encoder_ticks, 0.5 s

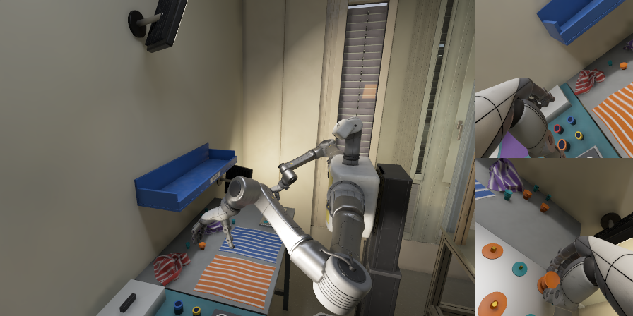R joints 18 92 -40 121 -132 43 -124, 467 -406 46, 0 0 -100, 100 0 0, 24, tips 15 32 134, 26 72 135, 6 71 136, -11 66 131. L joints -1 85 22 133 77 -81 41, 489 464 315, 0 0 -100, -100 0 0, 104, tips 9 10 133, 25 -112 135, 7 -113 135, -11 -113 131. Torso joints 753. Base. Camera 159 1179 831, 31 -91 -28, -95 -32 -1
2250,3094,1592,3426,541,2532,637,24,15,32,134,26,72,135,6,71,136,-11,66,131,2039,3017,2304,3558,2921,1123,2515,104,9,10,133,25,-112,135,7,-113,135,-11,-113,131,753,0,0,2048

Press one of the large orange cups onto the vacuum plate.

2251,3095,1591,3425,543,2531,635,38,14,23,134,26,80,135,6,80,135,-11,75,131,2039,3017,2303,3558,2921,1124,2515,104,9,10,133,25,-112,135,7,-113,135,-11,-113,131,753,0,0,2048
